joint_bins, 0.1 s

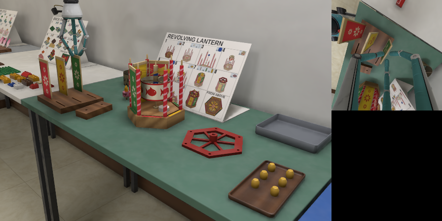R joints 93 29 -89 95 89 -91 91, 627 -77 185, 0 0 -100, 91 -42 0, 19, tips 0 -15 200, 14 8 200, -14 9 199. Torso joints 329. Base. Camera -477 -921 448, 87 34 -36, 37 -93 1

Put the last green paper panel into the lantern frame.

128 128 128 128 128 128 128 26 128 127 128 128 128 128 127 128 128 128 128 128 128
